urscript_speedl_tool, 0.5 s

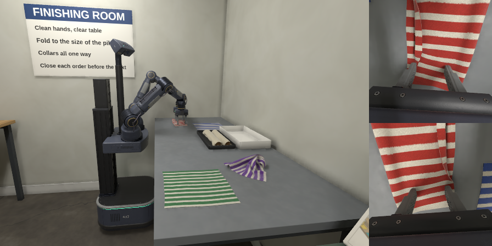R -19 386 1682, 3 100 0, 99 -3 15, 56. L -42 386 1830, 2 100 0, -99 2 -15, 56. Base. Camera 401, 0 22 97, 100 -1 0

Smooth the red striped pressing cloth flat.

speedl(in_tool([-0.001, 0.013, 0.001, 0.02, 0.00, 0.01]), a=5) # right
rq_move(88) # right
speedl(in_tool([0.000, -0.014, 0.000, 0.00, 0.01, 0.00]), a=5) # left
rq_move(87) # left
set_base([0.000, 0.000, 0.000])
